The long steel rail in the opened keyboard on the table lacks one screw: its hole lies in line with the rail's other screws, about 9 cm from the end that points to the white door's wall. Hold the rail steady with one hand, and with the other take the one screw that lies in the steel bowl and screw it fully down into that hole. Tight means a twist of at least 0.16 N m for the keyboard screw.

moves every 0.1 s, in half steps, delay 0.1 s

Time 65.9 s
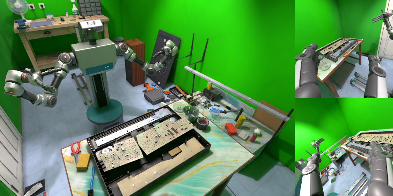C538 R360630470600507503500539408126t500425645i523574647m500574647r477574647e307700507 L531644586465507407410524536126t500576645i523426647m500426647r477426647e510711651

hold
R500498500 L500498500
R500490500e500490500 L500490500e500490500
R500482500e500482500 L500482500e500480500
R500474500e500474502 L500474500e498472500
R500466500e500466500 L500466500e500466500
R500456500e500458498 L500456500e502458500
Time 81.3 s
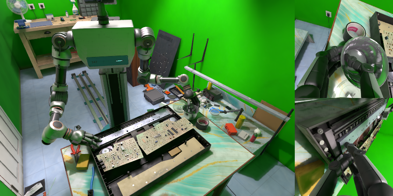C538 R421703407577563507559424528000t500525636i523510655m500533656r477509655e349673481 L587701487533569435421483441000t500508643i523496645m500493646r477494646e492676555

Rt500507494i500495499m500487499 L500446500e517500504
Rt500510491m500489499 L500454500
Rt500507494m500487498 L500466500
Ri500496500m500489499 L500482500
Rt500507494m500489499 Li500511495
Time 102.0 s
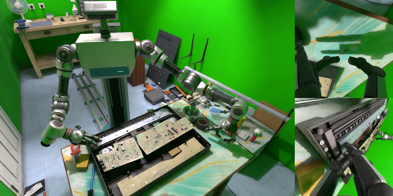C538 R421702407577563507559424528000t500526636i523509656m500534656r477509655e348691477 L616711421481598490567506426019t500519629i523400631m500483630r477397629e572647490

Ri500498499 L501532496
Ri500497499m500488498 L500530498502502500500
Ri500496499m500488499 L500524500
Rt500505495 L500516500
R500502500t500505495 L500512500
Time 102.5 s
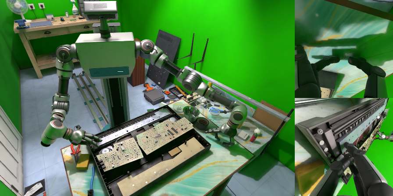C538 R421702407577563507559424528000t500527636i523509655m500534655r477509655e348691477 L616718420479598492565507424019t500519629i523400631m500483630r477397629e572644485

Ri500496499 L502508500
L502506499
Ri500496500
hold
Ri500498500
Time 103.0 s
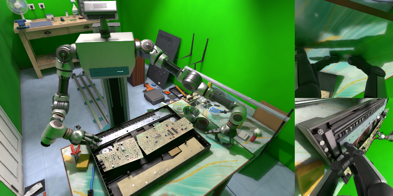C538 R421703407577563507559424528000t500527635i523508655m500534655r477509655e348691477 L616719420480598491565507424018t500518628i523400631m500483630r477397629e571643484

Ri500499500
Ri500497499
Ri500498499 Lt500499501i500498498m500501500
Ri500497499 Lt500496501m500505500
Rt500505496i500499500
Rm500487499 Lt500496500m500505500
Lt500497500i500497497m500505500
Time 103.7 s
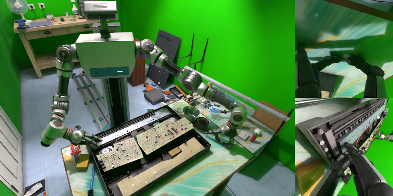C538 R421703407577563507559424528000t500527635i523509656m500534655r477509655e348691477 L616719420480598491565507424012t500516628i523401632m500486631r477397629e571643484

Ri500501500 Lt500497500m500505500
Ri500500499 Lt500497501m500505500
Rt500505495i500501500 Lt500497501m500505500
Ri500498499m500488500 Lt500497501m500502500
Lt500500499i500497497m500502498r500501501
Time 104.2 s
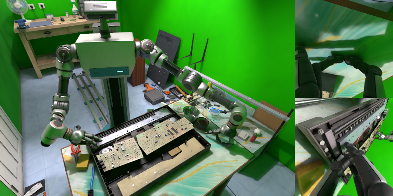C538 R421703407577563507559424528000t500527636i523510656m500534655r477509655e348691477 L616719420480598492565507424002t500512629i523401632m500492631r477397629e571643484

Lt500499498i500500499m500505496r500506505
Li500503502m500505497
Ri500497499m500488499 Lt500498499i500504503m500506498r500506505
Ri500496499 Li500504503m500505498r500506505
Lt500497499i500504503r500506505
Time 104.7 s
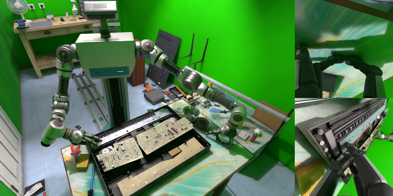C538 R421703407577563507559424528000t500526636i523510655m500534656r477509655e348691477 L616719420480598492565507424001t500512628i523404635m500493630r477403634e571643484

Ri500495499m500488499 Lr500507505
L500498500r500504502
L500492500
Rt500506496i500497500 L500486498r500503501
Rm500488498 L500482498r500506503
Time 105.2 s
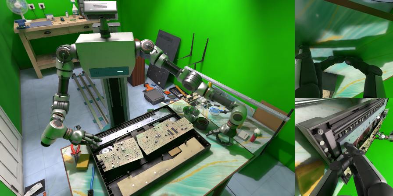C538 R421703407577563507559424528000t500526636i523509655m500534656r477509655e348691477 L616718421479598492565508424001t500512628i523408638m500493630r477411639e572644485

L500482500
Ri500496499m500488499 L500480500i500498499r500505503
Rt500505495i500494498 L500474498t500498499m500503499r500502501
Ri500494498 L500470500i500496497m500502499r500498499
Ri500496499m500487500 L500478500i500496497r500495498
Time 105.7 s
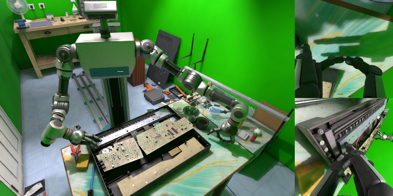C538 R421702407577563507559424528000t500527635i523508656m500535655r477509655e348691477 L616711420480598492565507424001t500512628i523410639m500493631r477417642e573645488

Ri500498499 L500490500i500496497r500494497
Li500498499
Ri500498499
Li500499499r500499499
Rm500488499 Lr500496497
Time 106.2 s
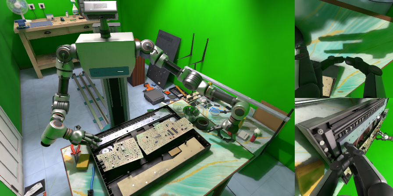C538 R421703407577563507559424528000t500526636i523509655m500535656r477509655e348691477 L616709420480598492565507424001t500512628i523406637m500493631r477411639e573645488

Li500498499
Li500498499r500496497
Rt500505496 Lr500496497
Rm500488498 Li500499499r500496497
Lr500496497
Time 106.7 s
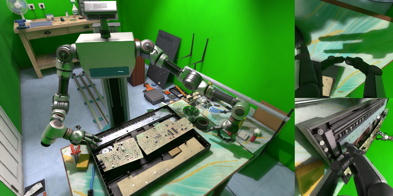C538 R421703407577563507559424528000t500526636i523509655m500534656r477509655e348691477 L616709420480598492565507424001t500512628i523406637m500493631r477406636e573645488

Rm500488499 Lr500496497
Rt500505495
Ri500497500
hold
hold
Ri500498500 L496482499496506499500
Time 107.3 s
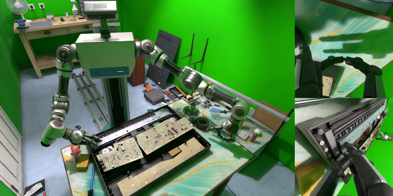C538 R421703407577563507559424528000t500527635i523509656m500534655r477509655e348691477 L616709420480598492565507424001t500512628i523408638m500493631r477402632e573645488

Ri500499500 L488458497493512496500
Ri500497499 L478438497489518495500
Ri500497499 L468426496485524494500
Rt500505496i500498499 L458416494484528492500
Ri500499499 L448410493484530492500
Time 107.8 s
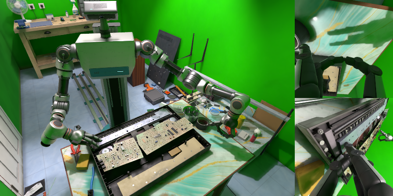C538 R421703407577563507559424528000t500527635i523509656m500534655r477509655e348691477 L610694419483597485552496415001t500512628i523409638m500493631r477402632e575649498

Ri500498499 L436412492484530492500
Ri500497499 L428418490484530490500e516492535
L420426490484530490500e522480536
Rt500505495 L416434491484530490500e519478530
Ri500496499m500488500 L410440490484532490500
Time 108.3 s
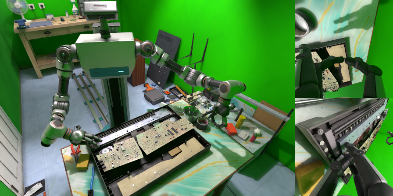C538 R421703407577563507559424528000t500526635i523510655m500534655r477509655e348691477 L594674417488596476528480406001t500512628i523409638m500493631r477402632e579648506

L406446489484532488500
L402454490485530486500e507488506
L399460491485530486500e508486502
Ri500496499 L397466491485530486500e499498489
Rm500488499 L393472490485530484500e489510477
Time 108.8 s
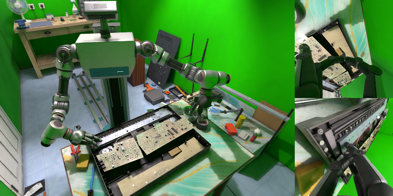C538 R421703407577563507559424528000t500526636i523510655m500534656r477509655e348691477 L565659415494593464494463407001t500512628i523409638m500493631r477402632e581645507

L393480490485528484500e485512469
L393486492486528482500e483514463
L392490494488528483500e478516455
L390494495488528481500e473516450
Rt500506496 L390500495488528481500e471512450
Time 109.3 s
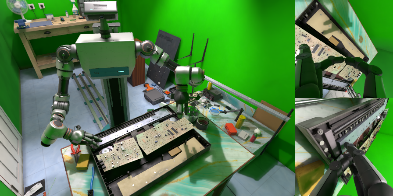C538 R421703407577563507559424528000t500526635i523509655m500534656r477509655e348691476 L536655412499588453463456418001t500512628i523409638m500493631r477402632e575648496

L392504496489528479500e480498450
Rm500488498 L393510498489526479500e473496444
Rt500505496 L393514498489526479500e468496440
Rt500505495m500488499 L393520500489526477500e465492435
Rt500505495 L394524502489526477500e463480433
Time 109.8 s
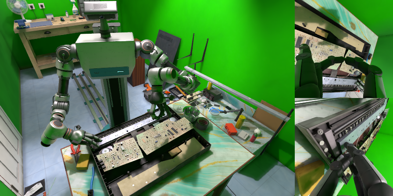C538 R421703407577563507559424528000t500527636i523509655m500534655r477509655e348691477 L509657411504583444438459434001t500512628i523409638m500493631r477402632e569648483

L394530504491526477500e460468428
L396534505492524475500e453460422
L399540508492524475500e443458422
Ri500496500 L401546510492524473500e432454419
L404552511492522473500e419454420
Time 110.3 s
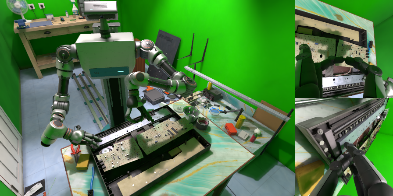C538 R421703407577563507559424528000t500527635i523509655m500534655r477509655e348691477 L481665412509576435416471454001t500512628i523409638m500493631r477402632e556639463

L406556512492522473500e406454423
Ri500493498 L412562515495522472500e394458430
Ri500496499 L417566518495522472500e384458438
Rt500505496i500491497 L427564519496518474500e385464451
Ri500499499 L440558518498516477500e393472465
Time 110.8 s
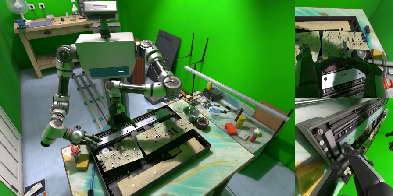C538 R421702407577563507559424528000t500527635i523507655m500534655r477509655e348691476 L454683416515566427403495476001t500512628i523409638m500493631r477402632e522626440

L455548516499512481500e409478477
Ri500501500 L468540513498510485500e427484486
L477528509499506489500e449490491
Rt500505495i500501499 L486520505500504494500e464490495
Ri500502499m500488500 L493510502
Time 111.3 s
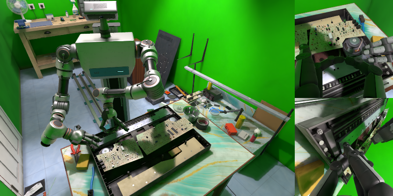C538 R421702407577563507559424528000t500527636i523507655m500534655r477509655e348691476 L444693419518562423402509485001t500512628i523409638m500493631r477402632e504622436

hold
hold
hold
Ri500502499m500488499 L498512500504500499500
R500502500i500503500 L498524500507500498500e490500500
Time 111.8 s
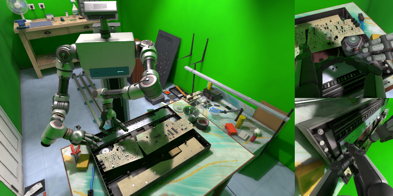C538 R421703407577563507559424528000t500526636i523510655m500534656r477509655e348691477 L444694419517562423402510486001t500512628i523409638m500493631r477402632e503621436

R500504500i500504501 L498528500507500498500e484494498
R500504500i500497500 L496526499506500500500e484498500
L498524501e486494499
R500502500m500488499 L500518500504500499500e488494499
Rt500506496i500494500 L500512500e488492499
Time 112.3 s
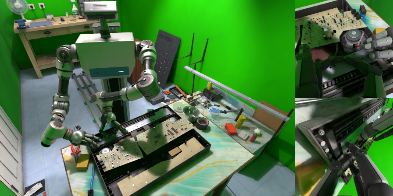C538 R421703407577563507559424528000t500526635i523513655m500534656r477509655e348691477 L443701419518565427402512486001t500512628i523409638m500493631r477402632e500621436

L498508500e488486497
Ri500493499m500488498
Rt500505496
R502504499t500505495m500488499
Ri500492498
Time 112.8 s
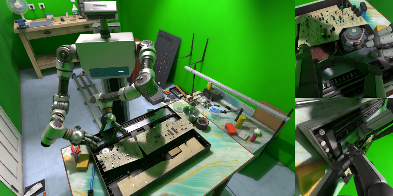C538 R421703407577563507559424528000t500527636i523512656m500534655r477509655e348691477 L443703419519566427402512486001t500512628i523409638m500493631r477402632e497619436

hold
Rt500505495i500491498 L500502500
L502504499
L502506499
Ri500490497
Rt500505496 L500504500
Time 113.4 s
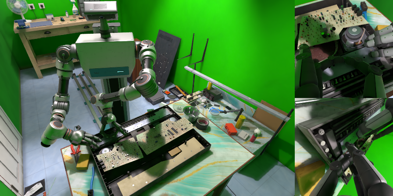C538 R421703407577563507559424528000t500527635i523512656m500534655r477509655e348691477 L443704419519566427402513486001t500512628i523409638m500493631r477402632e497619436

Ri500490497 L500504500
Ri500489497
R500504500
Rt500505495
Ri500488497m500488500
hold
L500498498
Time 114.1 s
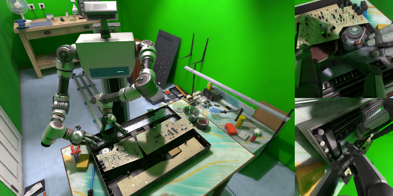C538 R421703407577563507559424528000t500526635i523511656m500534656r477509655e348691477 L443704420519566427402513486001t500512628i523409638m500493631r477402632e497620436

L500496498
Ri500488496 L500494500
Ri500487496m500488499 L500494500
hold
hold
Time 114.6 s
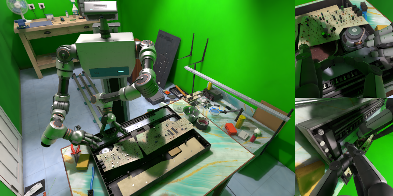C538 R421703407578563507559424528000t500526635i523510656m500534656r477509655e348691477 L443703420519566427402512486001t500512628i523409638m500493631r477402632e498619436

Ri500487496
Rt500506496
L500500500504498501500
Ri500486496 L500498500513494507500
Rt500508493m500488498 L502498499521490516500
Rt500506496 L504496499531484524500
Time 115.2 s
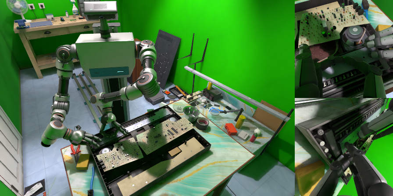C538 R421703407578563507559424528000t500527636i523510656m500534656r477509655e348691477 L443702420518573434402508483001t500512628i523409638m500493631r477402632e502619436

Rt500505496 L506496501540480529500
Rm500487499 L506496501543478527500
Rt500504496i500485496 L506498501545476526500
Rt500504495m500487500 L506500500546476524500
L506502500546474522500
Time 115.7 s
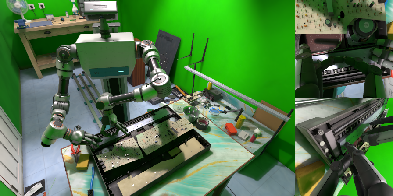C538 R421703407578563507559424528000t500527635i523510656m500535655r477509655e348691477 L445702421507595471407496462001t500512628i523409638m500493631r477402632e520622439

Ri500486496 L504504499547474518500
Ri500486495 L504508499546474516500
Rm500488499 L504508501540476514500
L504506501534480511500
L504504501527486507500
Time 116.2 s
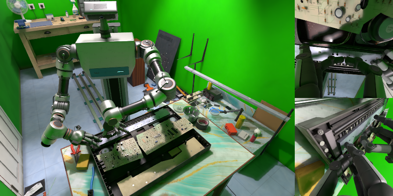C538 R422703407578563507559424528000t500526635i523510655m500534656r477509655e348691477 L446703423496599510419502441001t500512628i523409638m500493631r477402632e525630442

L502504499520490503500
hold
Rt500506496 L500502500504498501500
Ri500485496
hold
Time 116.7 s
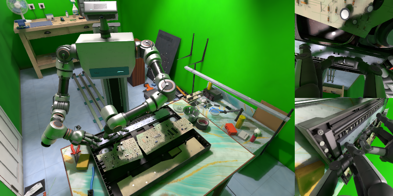C538 R422703407578563507559424528000t500526636i523510655m500534656r477509655e348691477 L446704423493598520422507438001t500512628i523409638m500493631r477402632e525633443

Rt500508493
Rt500505495 L498504500
L500508500
Ri500486496 L500510498
L500508498
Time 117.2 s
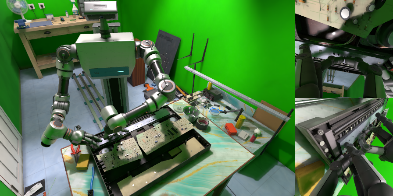C538 R421703407578563507559424528000t500526635i523510656m500534656r477509655e348691477 L446705423493598520422507438001t500512628i523408638m500493631r477402632e525633443

hold
Ri500487496 L500504500i500498499r500496497
hold
Lr500497497
Rt500506496i500486495 L500502498i500499499r500499499
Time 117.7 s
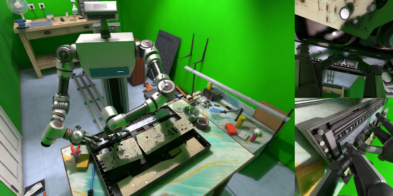C538 R421703407578563507559424528000t500526635i523510656m500534656r477509655e348691477 L446705423493598520422507438001t500512628i523406636m500493631r477398630e525633443

Rm500488498 Li500499499r500499499
Lm500502499
Rt500505496m500488499 Lt500499500m500501500r500501500
Rt500505496 Lt500501500i500501501m500499500r500501501
Rt500504495i500485495m500487500 Lt500502500m500498500
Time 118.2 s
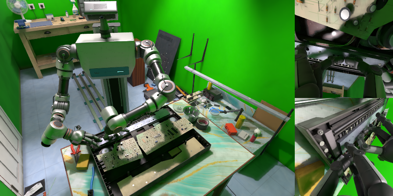C538 R422703407578563507559424528000t500527635i523510655m500535655r477509655e348691477 L446705423493598520422507438001t500512628i523405635m500493631r477398629e525633443

Lt500503500i500501501m500497500
Rm500487500 Lt500503500m500497500
Rt500505495i500484495 Lt500506500i500499499m500493500
Li500496497m500492500
Rm500488499
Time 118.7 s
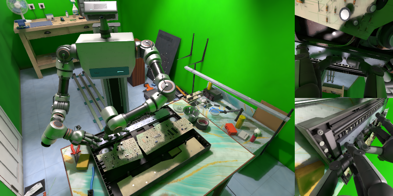C538 R422703407578563507559424528000t500526635i523510655m500534656r477509655e348691477 L446706423493598520422507438013t500517628i523405636m500486631r477398629e525633443

Li500494495
hold
Rt500506496 Li500496496
Lt500500501i500497497
Li500497497
Rt500505496
Rt500505495
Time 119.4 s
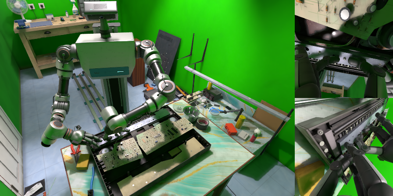C538 R422703407578563507559424528000t500526636i523510655m500534656r477509655e348691477 L446706423493598519422507438018t500519629i523401632m500483631r477398629e525634443

hold
L498500500500498500500
L498500500500486500500
L500502500498474500500
L500502498500468500500
